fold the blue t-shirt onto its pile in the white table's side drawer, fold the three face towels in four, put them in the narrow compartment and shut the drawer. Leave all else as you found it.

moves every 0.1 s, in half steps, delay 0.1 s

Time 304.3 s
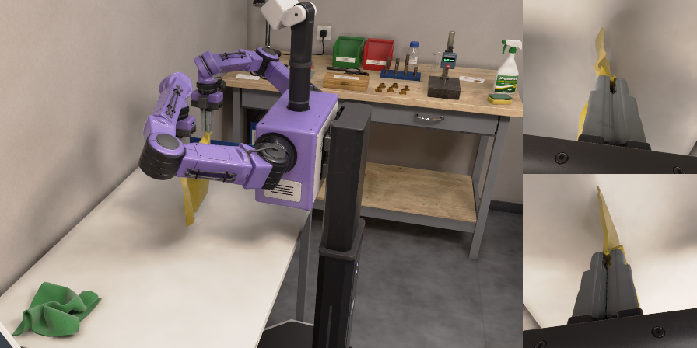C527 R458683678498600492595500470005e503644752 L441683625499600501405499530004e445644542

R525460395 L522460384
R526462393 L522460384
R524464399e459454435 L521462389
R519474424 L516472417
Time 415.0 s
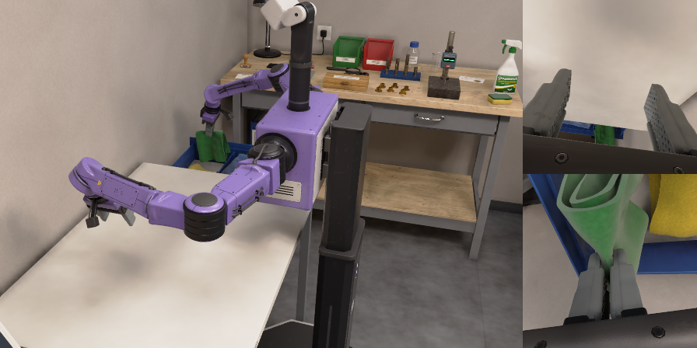C527 R447748819487595528470523407009e521665765 L404709581515586548404500529071e469665514

R490516470509500498500e502500501
R487512461509500497500e502500501
R487510459509500497500e498496499
R485510458509500497500
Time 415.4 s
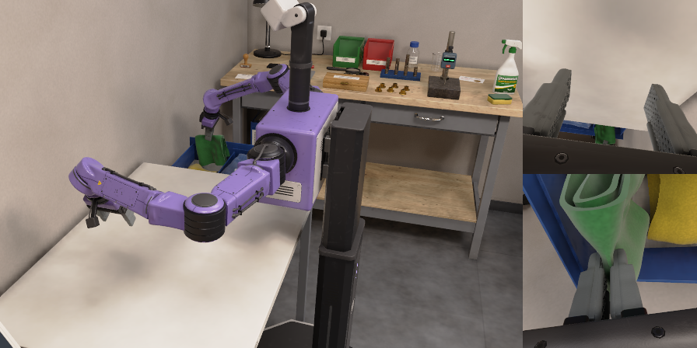C527 R446751815488594532470527408009e521665765 L404709581515586548404500529071e469665514

R486516456512498495500
R486520456514498496500
R485526454516500494500
R485528454516500494500
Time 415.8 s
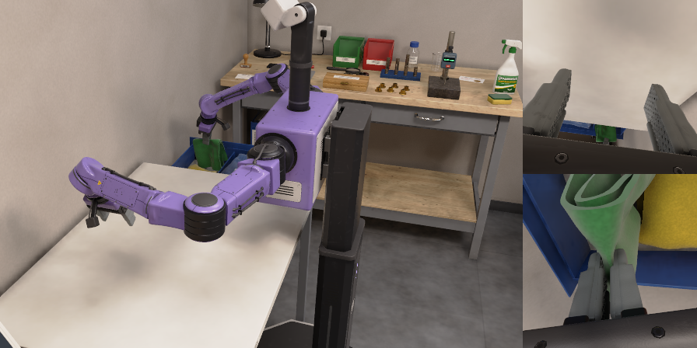C527 R444753809490593536471532410009e520664764 L404709581515586548404500529071e469665514

R485528454516500494500
R485530454516500494500
R487530454514500496500
R487532454
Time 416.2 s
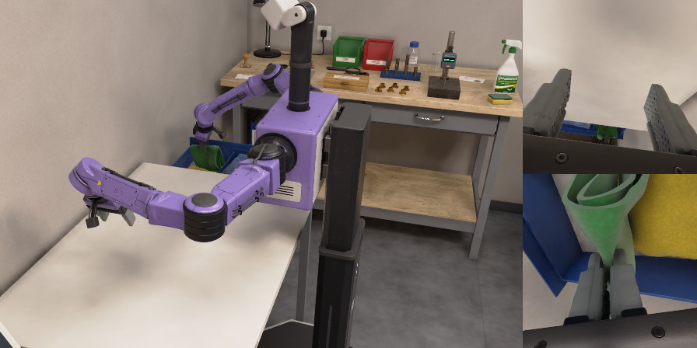C527 R441758801493589545472541413009e514664762 L404709581515586548404500529071e469665514

R485532454
R487534454
R485536454e477516487
R487536454e479516487
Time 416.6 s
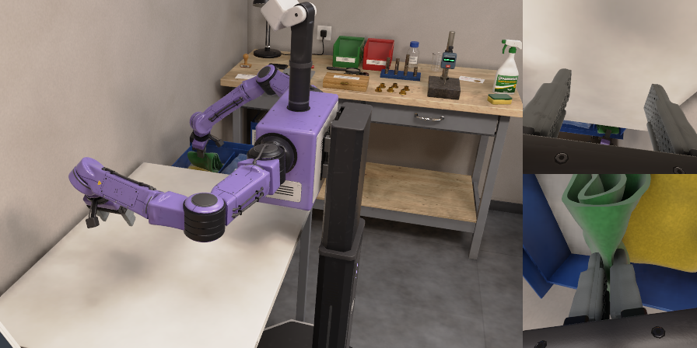C527 R439762795493588547472544414009e511665760 L404709581515586548404500529071e469665514

R486532456493500502500e486516492
R487530459488500505500e491516495
R487526461482500505500
R488526463479500506500
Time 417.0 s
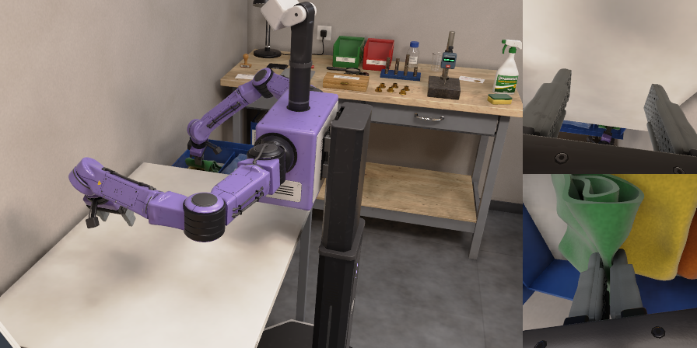C527 R437768788493589545472542414009e508668759 L404709581515586548404500529071e469665514

R486526462479500506500
R488524465479498506500
R492518472484500506500
R494510484
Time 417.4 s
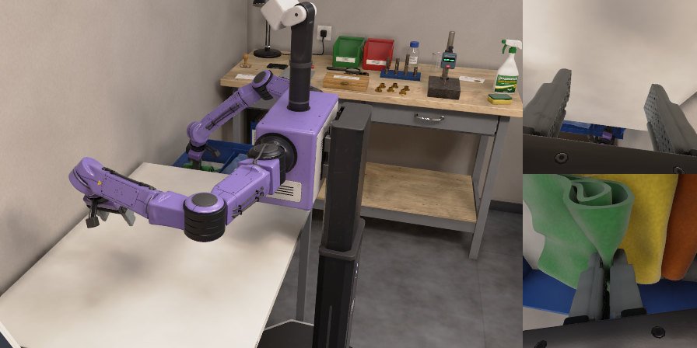C527 R435772782490593535471531409009e507670758 L404709581515586548404500529071e469665514

R498504493495500503500
hold
hold
hold
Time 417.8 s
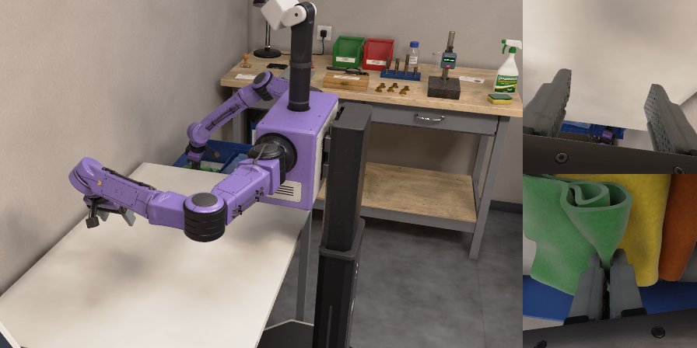C527 R435773781488594532471528409009e508670758 L404709581515586548404500529071e469665514

R497506489491500503500
R494510477486500506510
R493510475484500506500
R494506477486500504503
R494502484489500503500
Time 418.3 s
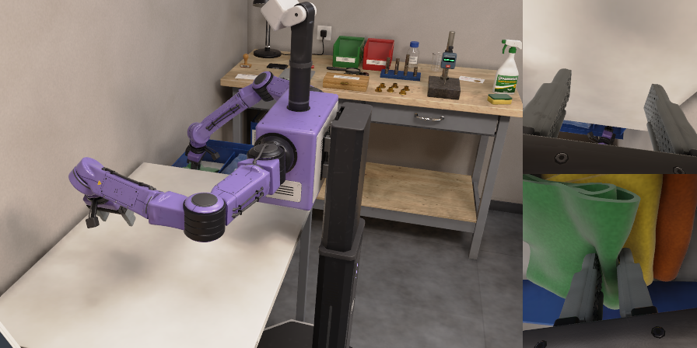C527 R434774778486595527470522407022e508671759 L404709581515586548404500529071e469665514

R496500486491500502511
R497500489493500502500
R497500491493500502511
R497500491493500502500
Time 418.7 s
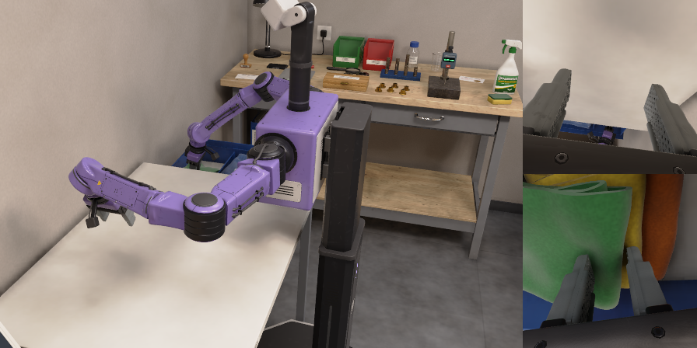C527 R433774776485596522470517406044e509671759 L404709581515586548404500529071e469665514

R497498489493500502500
R494488484491500503500
R494474479488500505500
R495452488487500502500
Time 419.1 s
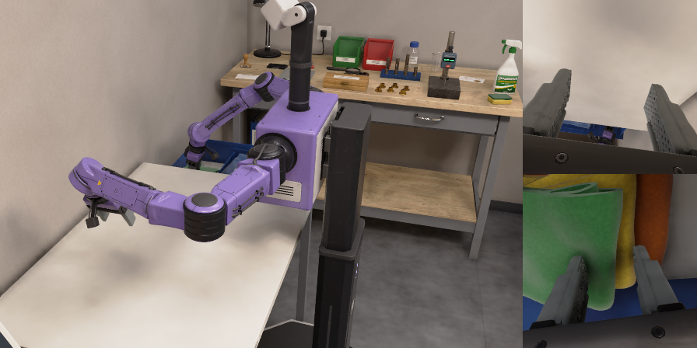C527 R433774775484597519470514406044e509671759 L404709581515586548404500529071e469665514

R502432501490500499500e533476516
R504416514493500496500
R511410520493500496500
R527408523493500494500
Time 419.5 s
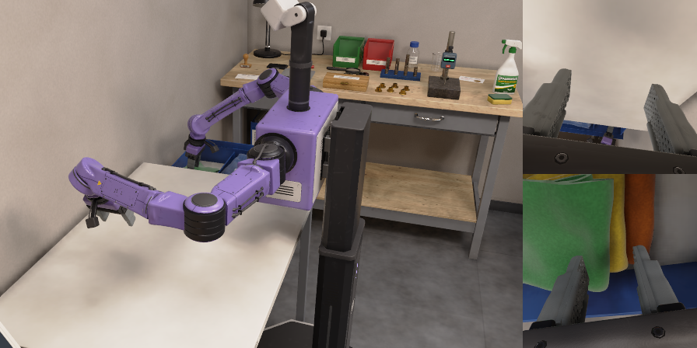C527 R433766774484598514470508405044e513668761 L404709581515586548404500529071e469665514

R549408523493500494503
R566410524495500494500
R576410525495502494500
R579410524493502494500e590484519
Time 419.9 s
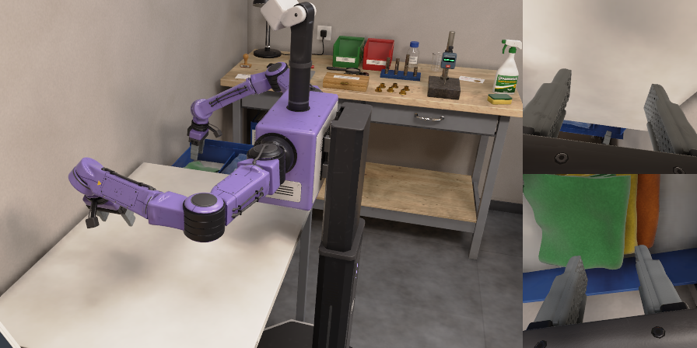C527 R439750778486599510470506405047e525661765 L404709581515586548404500529071e469665514

R578410525493502494503e590492514
R578410525494500492500
R574414524
R557436517495500494500
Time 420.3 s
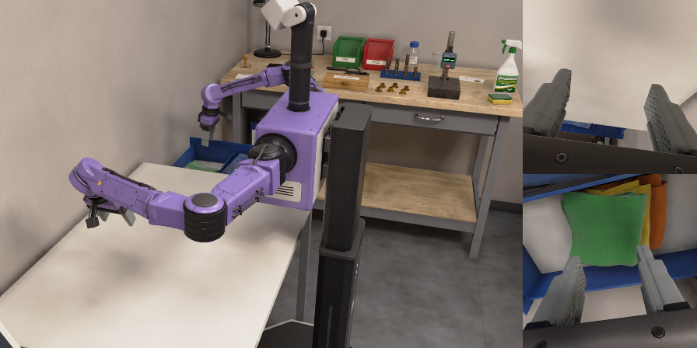C527 R451736781489599508469504405050e539660767 L404709581515586548404500529071e469665514

hold
hold
hold
hold
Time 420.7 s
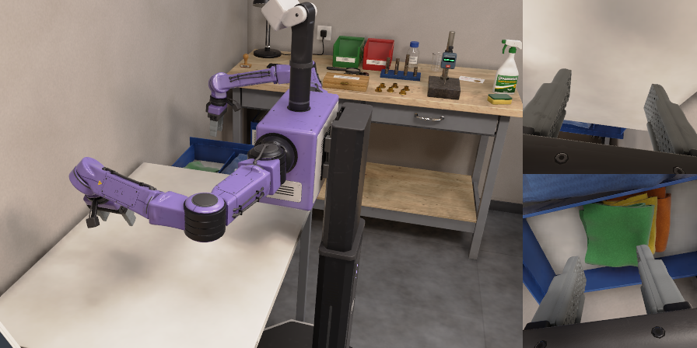C527 R457730783491599506469503405050e543660768 L404709581515586548404500529071e469665514

hold
R529504521500500500495
R558508543500500500490
R584512563
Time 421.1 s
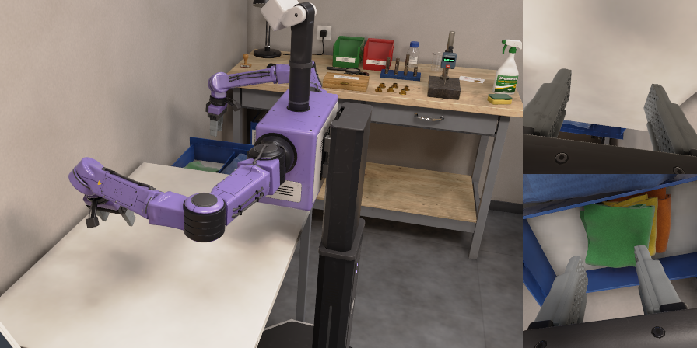C527 R458730784491599506469503405040e546661768 L404709581515586548404500529071e469665514

R594512570498500501494
R597512573
R597512573498500501495
R596514570
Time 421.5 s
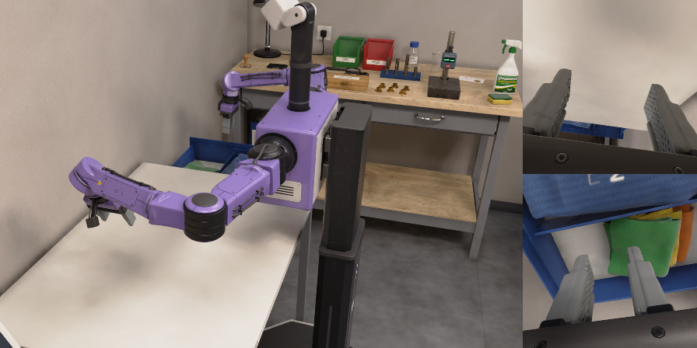C527 R472732795490599505469502405029e558666766 L404709581515586548404500529071e469665514

R596514570498500499495
R597514573498500499500
R598516571496500501495
R599526567
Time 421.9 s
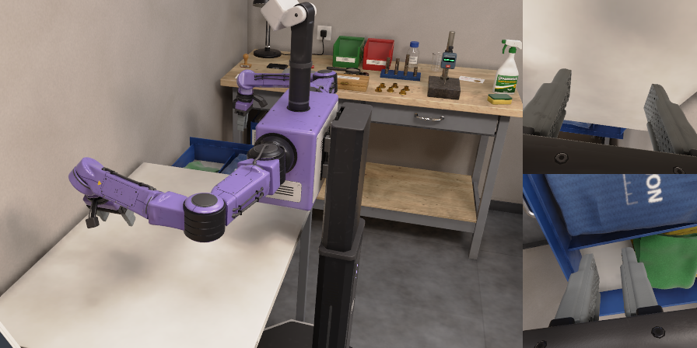C527 R486734806490599504470501405019e566670764 L404709581515586548404500529071e469665514

R599536559495500503495
R599546553495500503500
R600550549493500504496
R600552549493500504500
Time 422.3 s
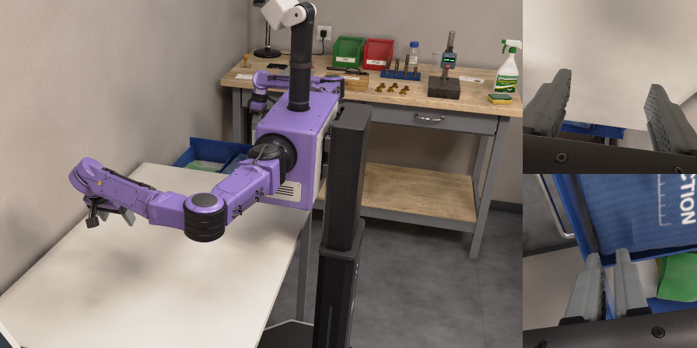C527 R499738814489599501470498405014e571673762 L404709581515586548404500529071e469665514

R600552549494500505497
R600552549494500505500
R595548545494502505500
R571534534e502494501
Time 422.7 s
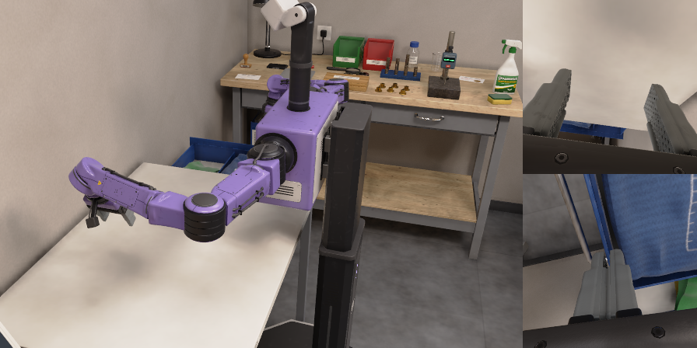C527 R516747823486599497470493405004e575676759 L404709581515586548404500529071e469665514

R542520521e499486502
Re496480505
R518508510500500500495
R542522521498500501500
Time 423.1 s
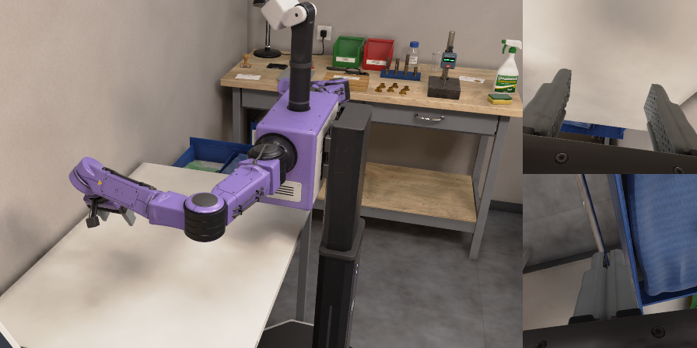C527 R523750826485599496469491405004e574674760 L404709581515586548404500529071e469665514

R560538530497500503500
R564554532
R555562527
R548566521
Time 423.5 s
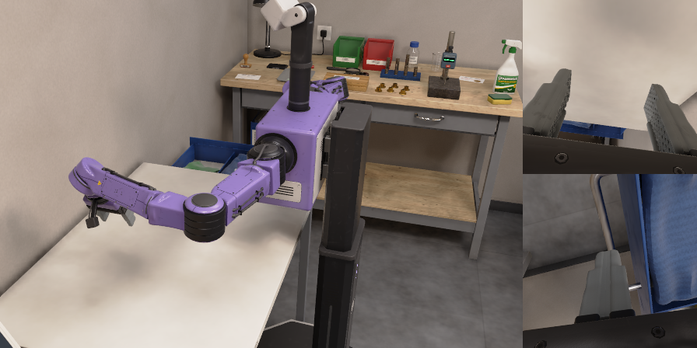C527 R531756830483598494470489405000e571673761 L404709581515586548404500529071e469665514

R535568515500500500500
R526564512
R517562513
R511560514
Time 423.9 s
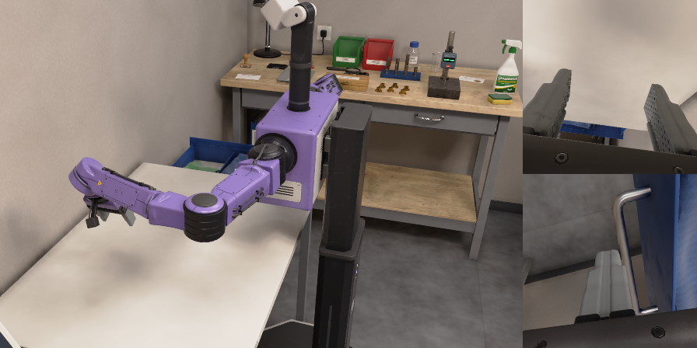C527 R536767831483598493470488405000e561671765 L404709581515586548404500529071e469665514

R505564512
R497574503
R496568499502500501500
R499548498
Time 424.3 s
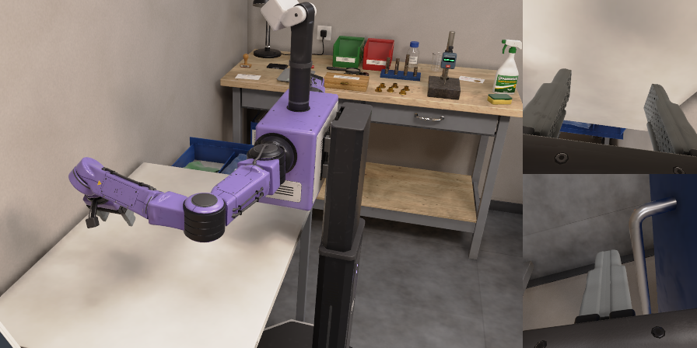C527 R537776833484598494470489405000e546677767 L404709581515586548404500529071e469665514

R501526498
hold
hold
hold
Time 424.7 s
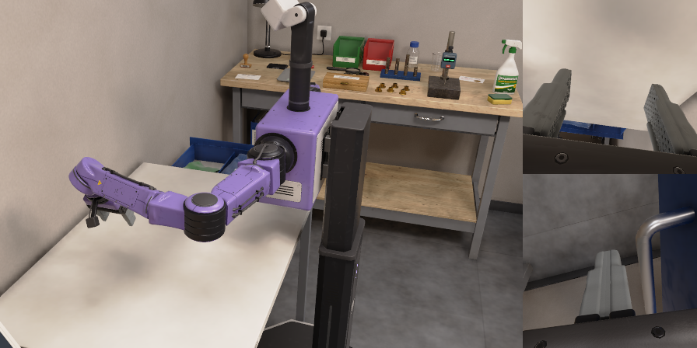C527 R537781833483598494470489405000e545680766 L404709581515586548404500529071e469665514

hold
R500500492
R497500482
R493500473
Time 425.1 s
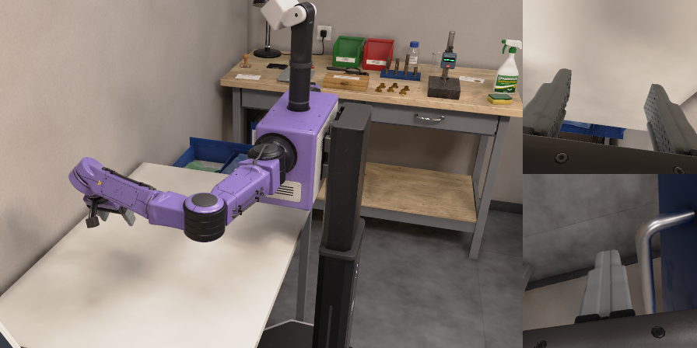C527 R537781832484598494470490405000e546679766 L404709581515586548404500529071e469665514

R490500470
R491500468
R489502467
R487502459498500501500
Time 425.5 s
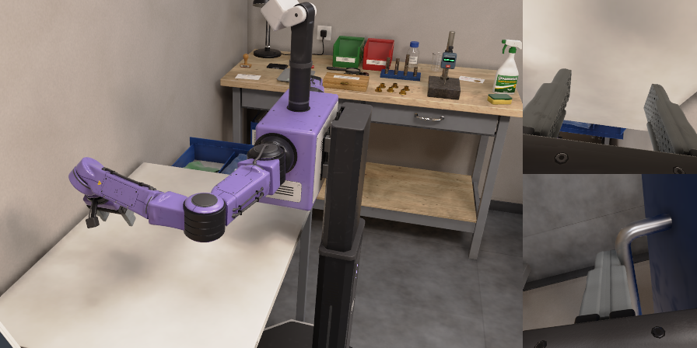C527 R536781828484599495470490405000e550672767 L404709581515586548404500529071e469665514

R483502447493500502500
R480504442e545480497
R478504441491500503500
R478504441493500504500
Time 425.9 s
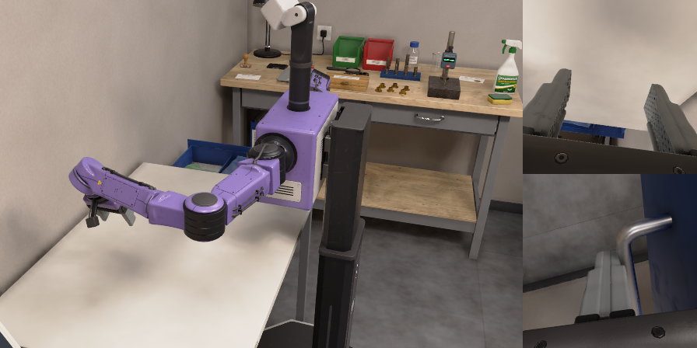C527 R533781821483598492470487406000e557669766 L404709581515586548404500529071e469664514

R478504441493500504500
R479504439493500504500
R482502440491500502500
R482500436491500502500
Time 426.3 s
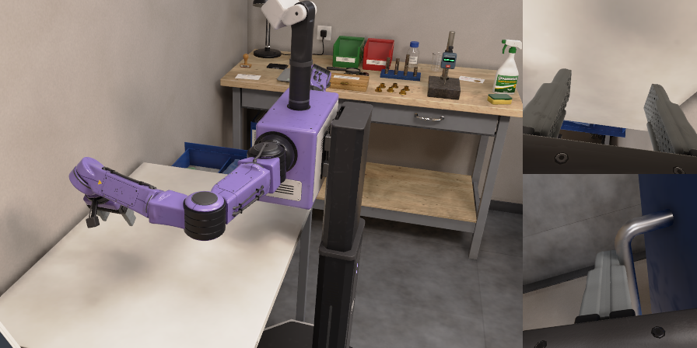C527 R530782812481598489470483406000e555663767 L404709581515586548404500529071e469664514

R482502434489500501500
R479502431489500501500
R479502431487500500500
R477504430488500498500
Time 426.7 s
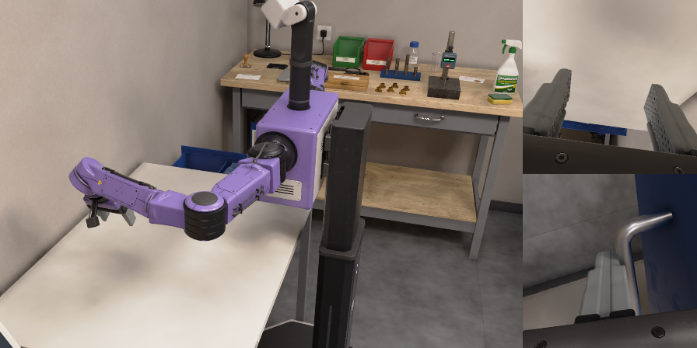C527 R527782802481597483471478407000e552659767 L404709581515586548404500529071e469664514

R477504430488500498500
R477504430488500498500
R477502430487500500500
R475502430487498500500
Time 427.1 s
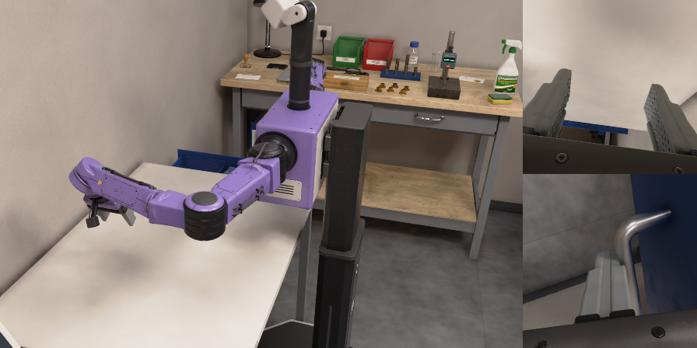C527 R524783792482596477471473408000e550656767 L404709581515586548404500529071e469664514

R475502430487498500500
R475504430487498500500
R475502430488500498500
R475502430488500498500
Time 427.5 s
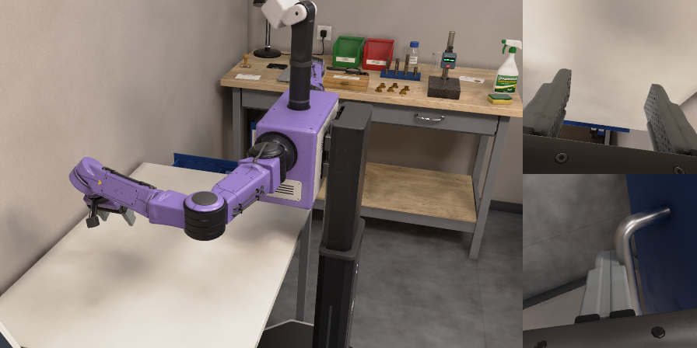C527 R521783782482594471472467410000e548655767 L404709581515586548404500529071e469664514

R475502430488500498500
R475502430485498500500
R475502430485498500500
R475502430485498500500
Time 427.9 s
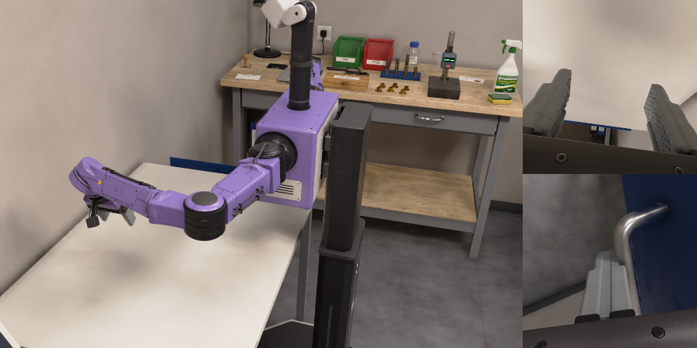C527 R518783773483592466472462412000e547654767 L404709581515586548404500529071e469664514

R475502430487498500500
R475502430487498500500
R475500430487498500500
R475500430486498498500
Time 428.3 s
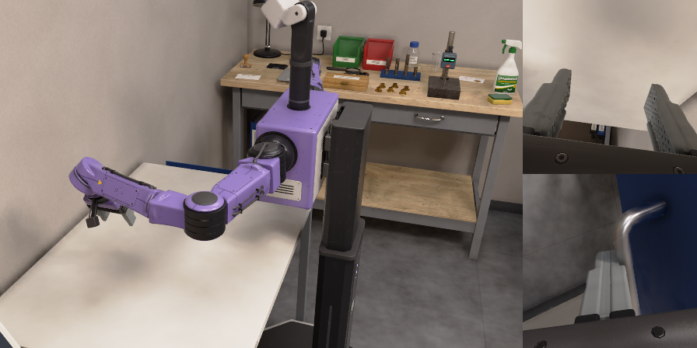C527 R514784761483589458473455415000e545655767 L404709581515586548404500529071e469664514

R475500430486498498500
R478500435488498498500
R480500448
R485500460
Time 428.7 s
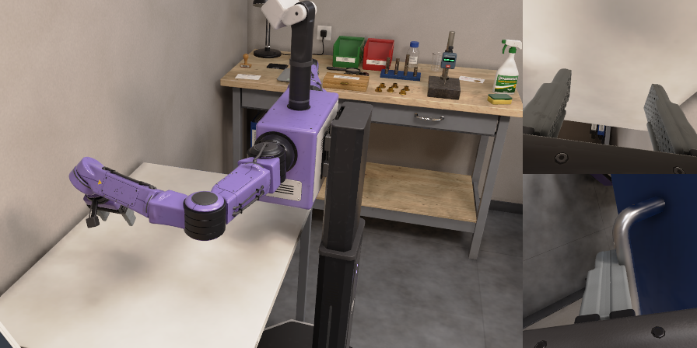C527 R511784752485587453474451417000e543656767 L404709581515587548404500529071e469664514

R488498469
R491498474
R491498474
R491498474
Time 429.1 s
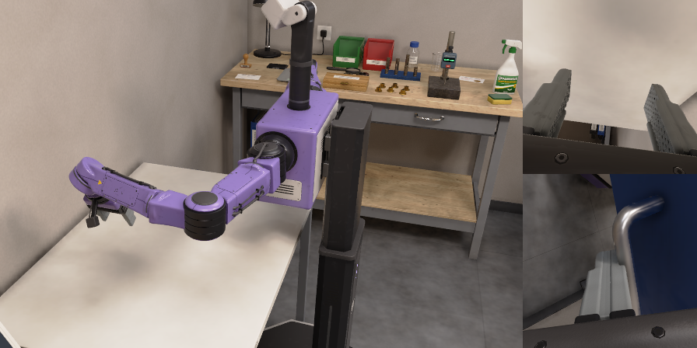C527 R510784747485587452474450418000e542656767 L404709581515586548404500529071e469664514

R489498474
R490498478
R492498485
hold
